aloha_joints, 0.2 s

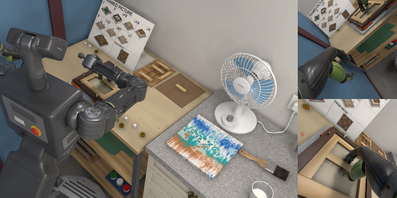R joints 77 3 -91 87 39 -93 97, 505 69 37, 2 0 -100, 98 -22 2, 26, tips 15 26 124, 23 67 126, 6 67 125, -10 42 56, -22 41 51. L joints 89 127 -91 130 102 -54 -21, 251 439 117, 0 -1 -100, -94 34 0, 41, tips 15 -19 125, 23 -74 125, 6 -75 126, -10 -40 66, -21 -39 59. Torso joints 380. Base. Camera -531 -720 1191, 64 32 -70, 52 -85 8
[1.555, 2.218, -1.580, 2.276, 1.782, -0.938, -0.363, 0.42, 0.015, -0.019, 0.125, 0.023, -0.074, 0.125, 0.006, -0.075, 0.126, -0.010, -0.040, 0.066, -0.021, -0.039, 0.059, 1.343, 0.046, -1.587, 1.519, 0.682, -1.618, 1.698, 0.27, 0.015, 0.026, 0.124, 0.023, 0.067, 0.126, 0.006, 0.067, 0.125, -0.010, 0.042, 0.056, -0.022, 0.041, 0.051, 0.380, 0.000, 0.000, 0.000]

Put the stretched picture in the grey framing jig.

[1.555, 2.218, -1.580, 2.276, 1.783, -0.938, -0.363, 0.42, 0.015, -0.019, 0.125, 0.023, -0.074, 0.125, 0.006, -0.075, 0.126, -0.010, -0.040, 0.066, -0.021, -0.039, 0.059, 1.343, 0.046, -1.587, 1.520, 0.682, -1.619, 1.698, 0.42, 0.015, 0.020, 0.124, 0.023, 0.075, 0.126, 0.006, 0.074, 0.125, -0.010, 0.041, 0.060, -0.021, 0.039, 0.055, 0.380, 0.000, 0.000, 0.000]
